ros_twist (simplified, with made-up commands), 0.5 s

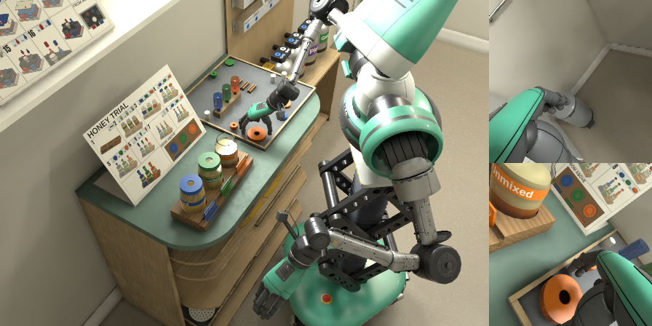R 348 -273 835, 1 0 -100, 99 -16 1, 83, tips 15 -2 124, 24 95 125, 6 96 125, -10 40 66, -21 39 59. L 350 455 970, -1 1 -100, -82 -57 0, 96, tips 15 12 123, 21 -106 124, 4 -106 125, -12 -107 122, -28 -104 102. Base. Camera 448 1001 2083, -3 -67 -74, -100 5 -1

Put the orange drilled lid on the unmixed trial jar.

right_twist: {linear: {x: 0.000, y: 0.001, z: -0.014}, angular: {x: 0.00, y: 0.00, z: 0.00}}
right_gripper: {position: 0.075}
right_thumb: {thumb_x: 0.000, thumb_y: 0.013, thumb_z: 0.000}
right_index: {index_x: 0.000, index_y: -0.013, index_z: 0.000}
right_middle: {middle_x: 0.000, middle_y: -0.011, middle_z: 0.000}
right_ring: {ring_x: 0.000, ring_y: 0.000, ring_z: 0.000}
right_little: {little_x: 0.000, little_y: 0.000, little_z: 0.000}
left_twist: {linear: {x: 0.000, y: 0.000, z: 0.000}, angular: {x: 0.00, y: 0.00, z: 0.00}}
left_gripper: {position: 0.096}
left_thumb: {thumb_x: 0.000, thumb_y: 0.000, thumb_z: 0.000}
left_index: {index_x: 0.000, index_y: 0.000, index_z: 0.000}
left_middle: {middle_x: 0.000, middle_y: 0.000, middle_z: 0.000}
left_ring: {ring_x: 0.000, ring_y: 0.000, ring_z: 0.000}
left_little: {little_x: 0.000, little_y: 0.000, little_z: 0.000}
cmd_vel: {linear: {x: 0.000, y: 0.000}, angular: {z: 0.000}}
